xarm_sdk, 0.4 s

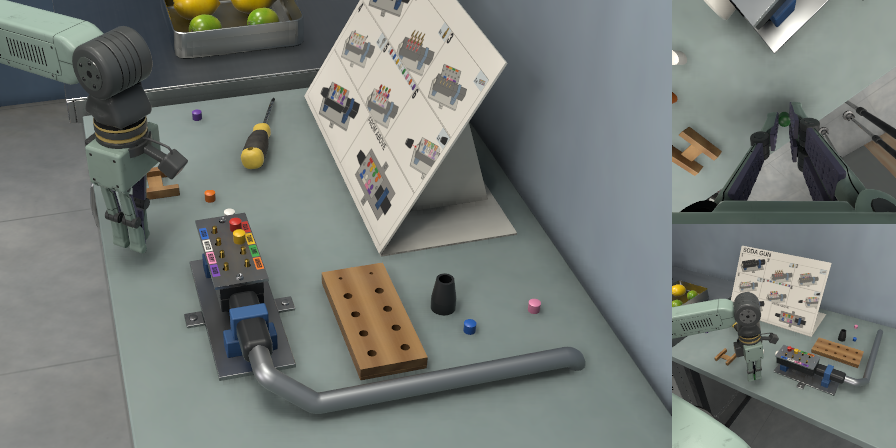R 546 76 37, 0 0 -100, -64 -77 0, 13. Camera 521 -1103 905, 19 78 -60, 97 -24 0
arm.set_servo_cartesian([545.7, 76.5, 36.8, -179.8, 0.1, -39.9])
arm.set_gripper_position(89)

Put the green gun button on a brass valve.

arm.set_servo_cartesian([574.5, 49.4, 92.9, -179.8, 0.1, -43.9])
arm.set_gripper_position(0)
